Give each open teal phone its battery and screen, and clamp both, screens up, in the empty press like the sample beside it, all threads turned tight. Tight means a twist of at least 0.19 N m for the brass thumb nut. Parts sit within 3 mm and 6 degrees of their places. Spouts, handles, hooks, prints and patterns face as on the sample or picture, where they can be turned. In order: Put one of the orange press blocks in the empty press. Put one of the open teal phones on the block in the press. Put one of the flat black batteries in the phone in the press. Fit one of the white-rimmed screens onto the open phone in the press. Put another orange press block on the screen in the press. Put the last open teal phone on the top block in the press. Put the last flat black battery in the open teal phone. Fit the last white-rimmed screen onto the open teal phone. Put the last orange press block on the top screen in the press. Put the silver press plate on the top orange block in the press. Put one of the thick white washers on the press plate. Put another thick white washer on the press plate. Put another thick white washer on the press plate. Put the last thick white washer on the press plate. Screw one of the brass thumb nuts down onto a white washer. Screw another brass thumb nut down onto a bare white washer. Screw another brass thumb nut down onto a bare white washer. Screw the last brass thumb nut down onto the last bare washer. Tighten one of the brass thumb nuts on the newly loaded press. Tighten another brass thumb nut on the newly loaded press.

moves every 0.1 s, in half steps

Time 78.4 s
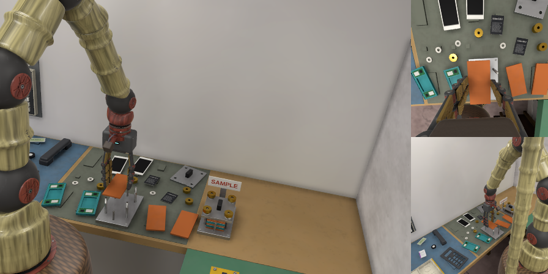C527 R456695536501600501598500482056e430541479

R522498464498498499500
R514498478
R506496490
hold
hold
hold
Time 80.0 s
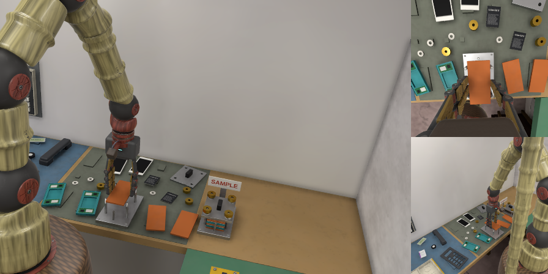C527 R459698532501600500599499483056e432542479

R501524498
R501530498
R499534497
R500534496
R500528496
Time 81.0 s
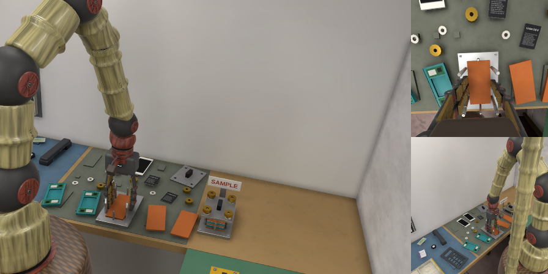C527 R459711532501600500599499483056e437549488

hold
hold
hold
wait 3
R501494498
R499490497500500500503
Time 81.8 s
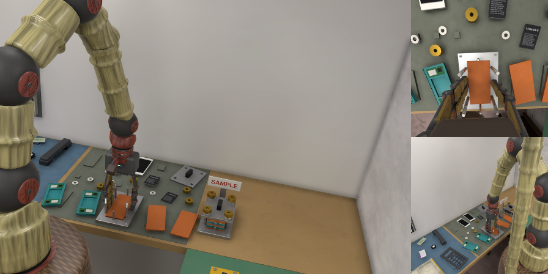C527 R459710532501600500599499483063e437549488

R492482498500498500500
R482478498500496500500
R466480502500492500500
R449486504500488500500
R429492505500484500500
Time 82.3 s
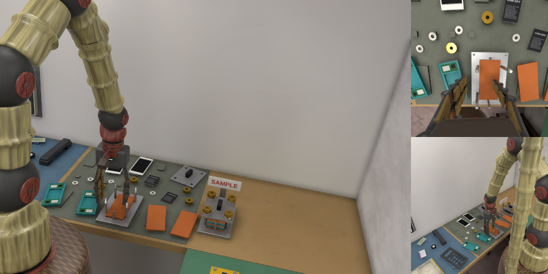C527 R450707533502600500600498490065e432546486

R421496506502480501500
R426498506501482503500
R440498503501484503500
R458498503501490503500
R476498501501494503500e491500511
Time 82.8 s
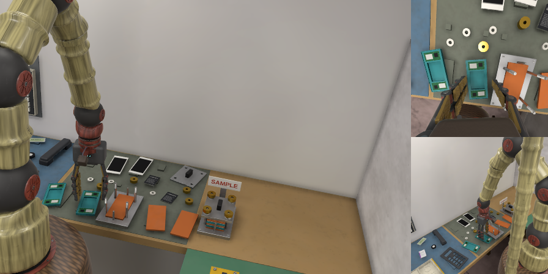C527 R434707534501600500600499504065e423545486

R488498500
hold
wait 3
R501496498
hold
hold
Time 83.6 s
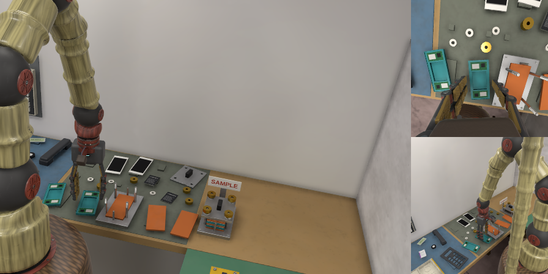C527 R433707535500600500600500504065e423545487

hold
R501502498
R501508498
R502516497
R500520496
R499516497
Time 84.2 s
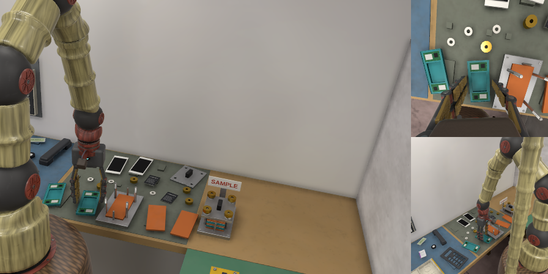C527 R433710535500600500600500504065e423547490

R499510497
hold
R502500497
hold
R501498498500500500489
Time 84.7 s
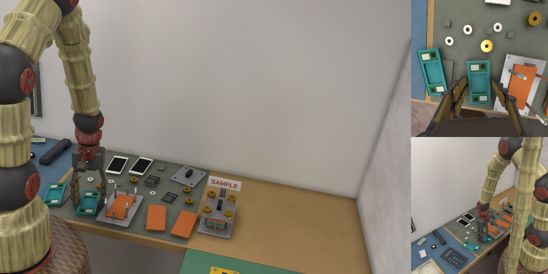C527 R433712535500600500600500504065e424548491

hold
hold
hold
hold
hold
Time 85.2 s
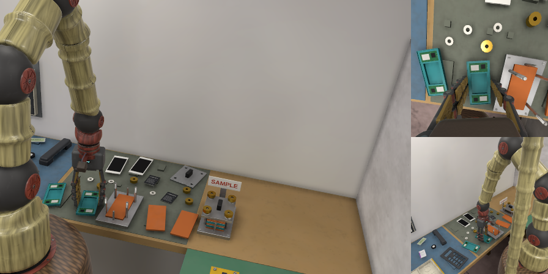C527 R433712535500600500600500504057e424548491

hold
R499498497500500500496
hold
hold
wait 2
R501490498
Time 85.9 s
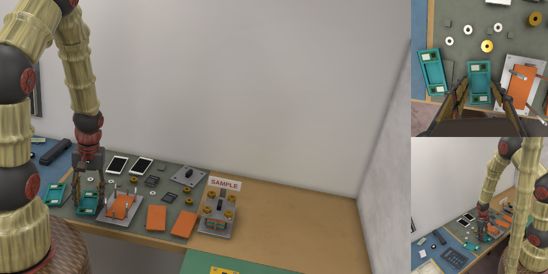C527 R433712535501600500600499504057e424548491

R501478498
R501460498
R500446496
R508434495
R519432495500504500500
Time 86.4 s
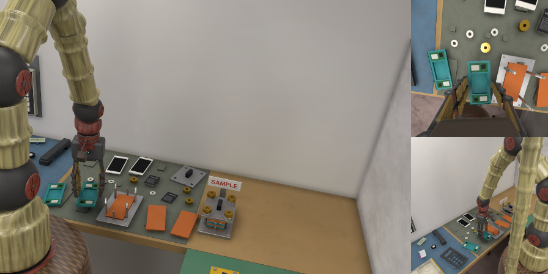C527 R433702535501600500600499504057e422542483

R536444494500510500500
R554460493500514500500
R571478492500518500500
R581490491500520500500
R576496488499518497500
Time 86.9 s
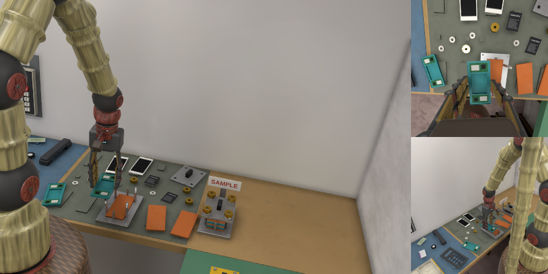C527 R448693533499600501600501491057e427539476

R563498489499516497500
R542502493499512497500
R525508494
R512506496501502498500
hold
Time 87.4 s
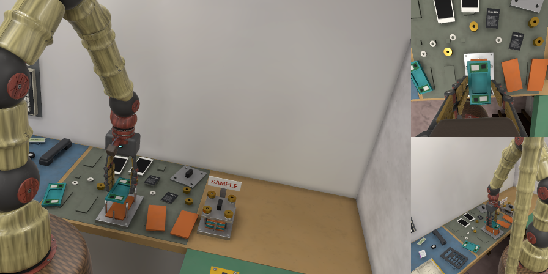C527 R459695532501600500598499482057e431540477

hold
hold
hold
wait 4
R501500498
R501504498
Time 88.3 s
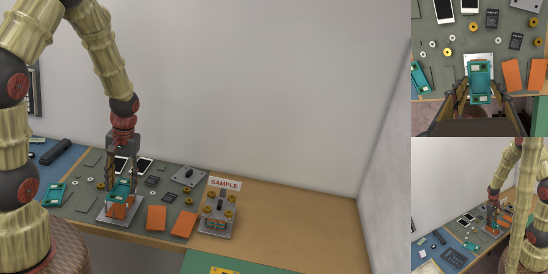C527 R459695532501600501598499482057e432540477

R501510498
R501518498500498500500
R501526498
R501532498
R499534497
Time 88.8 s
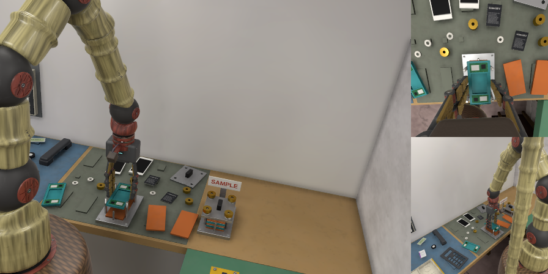C527 R459701532501600500599499483057e434543482

R500534496
R499526497
R499522497
R499514497
R501506498500500500510
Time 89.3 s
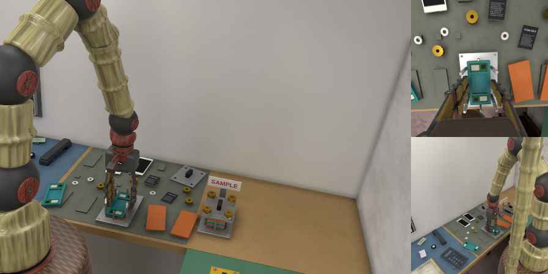C527 R459709532501600500599499483057e436548487

R501500498500500500506
hold
hold
hold
hold
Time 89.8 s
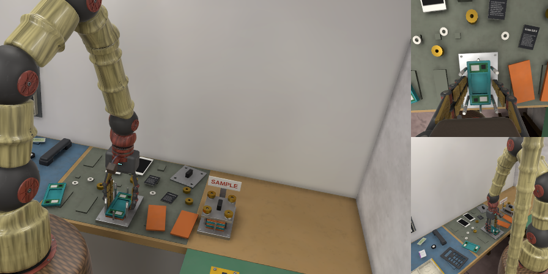C527 R459709532501600500599499483064e437548487

hold
hold
R501488498
R501478498500500500485
R503462499
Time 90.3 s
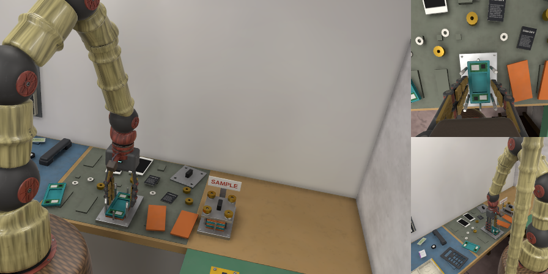C527 R459707532501600500599499483056e436547486

R506446499500502500500
R517430506502504501500
R531424514500506500500
R548434525499508502500
R562452536499510502500
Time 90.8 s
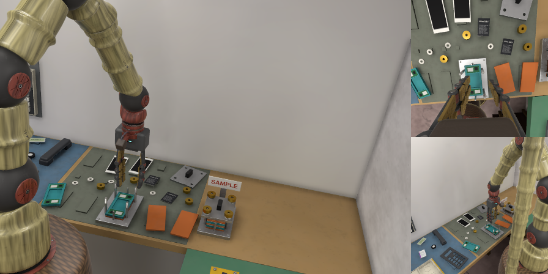C527 R466690536500600501598500478048e434540478

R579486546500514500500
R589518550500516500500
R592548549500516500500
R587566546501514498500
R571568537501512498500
